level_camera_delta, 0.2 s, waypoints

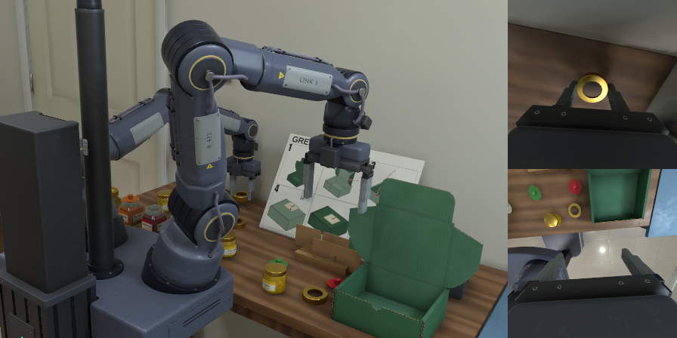R 176 394 1030, 0 100 0, 81 0 -58, 110. L -14 651 1713, 0 100 0, 86 0 -51, 57. Base. Camera 686, 1 31 95, 100 -4 0

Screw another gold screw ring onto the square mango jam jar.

R500500499500500500500 L464475474500472500488 B500500500
